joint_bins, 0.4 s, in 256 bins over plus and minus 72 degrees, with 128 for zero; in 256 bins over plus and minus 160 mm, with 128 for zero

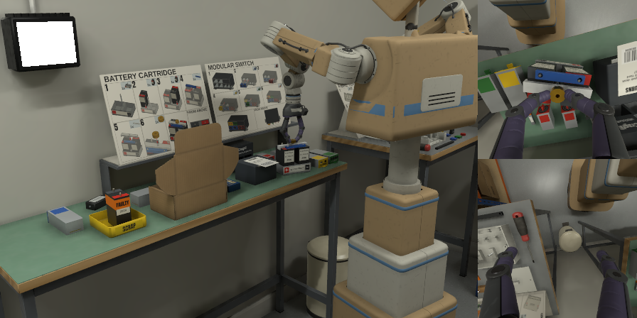R joints -44 136 27 117 -52 16 61, 341 -377 177, 0 0 -100, 0 100 0, 126, tips 0 -74 146, 0 74 147. L joints 109 12 -126 93 -57 16 80, 412 166 132, 0 0 -100, -1 100 0, 18, tips 0 18 145, 0 -17 146. Torso joints 621. Base. Camera -1062 1305 602, 82 -50 -28, -52 -85 -2

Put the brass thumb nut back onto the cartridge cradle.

128 128 128 128 128 128 128 255 128 128 128 128 128 128 129 128 126 129 130 128 46 8 128 128 128 128 128 128 128 128 128 128
